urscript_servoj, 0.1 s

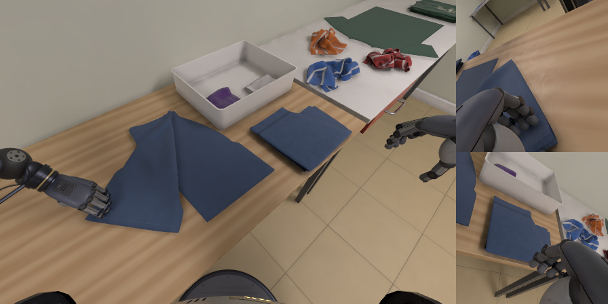R joints 92 107 -80 133 91 -62 10, 370 -382 1043, 0 0 -100, 95 30 0, 72, tips 15 3 124, 21 90 126, 4 90 125, -12 91 122, -27 91 109. L joints 89 82 -122 96 132 -65 -112, 343 392 816, -1 -6 -100, 24 97 -6, 36, tips 15 -22 124, 21 -73 125, 4 -75 125, -13 -72 122, -28 -74 109. Torso joints 686. Base. Head 0 53. Camera 124 0 1390, 61 0 -80, 0 -100 0
servoj([1.6084, 1.8700, -1.4045, 2.3228, 1.5916, -1.0860, 0.1791]) # right
rq_move(64) # right
set_thumb([0.015, 0.003, 0.124]) # right
set_index([0.021, 0.090, 0.126]) # right
set_middle([0.004, 0.090, 0.125]) # right
set_ring([-0.012, 0.091, 0.122]) # right
set_little([-0.027, 0.091, 0.109]) # right
servoj([1.5544, 1.4368, -2.1377, 1.6795, 2.2968, -1.1264, -1.9598]) # left
rq_move(158) # left
set_thumb([0.015, -0.022, 0.124]) # left
set_index([0.021, -0.073, 0.125]) # left
set_middle([0.004, -0.075, 0.125]) # left
set_ring([-0.013, -0.072, 0.122]) # left
set_little([-0.028, -0.074, 0.109]) # left
set_torso([0.686])
set_base([0.000, 0.000, 0.0000])
set_head([-0.0011, 0.9200])

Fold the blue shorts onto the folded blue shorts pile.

servoj([1.6088, 1.8698, -1.4037, 2.3225, 1.5923, -1.0870, 0.1790]) # right
set_ring([-0.013, 0.091, 0.122]) # right
set_little([-0.028, 0.093, 0.109]) # right
servoj([1.5454, 1.4317, -2.1392, 1.6701, 2.3152, -1.1283, -1.9756]) # left
rq_move(243) # left
set_thumb([0.018, -0.046, 0.118]) # left
set_index([0.021, -0.060, 0.122]) # left
set_middle([0.004, -0.067, 0.123]) # left
set_ring([-0.013, -0.069, 0.122]) # left
set_little([-0.028, -0.071, 0.109]) # left
set_base([0.000, 0.000, 0.0004])
set_head([-0.0011, 0.9221])
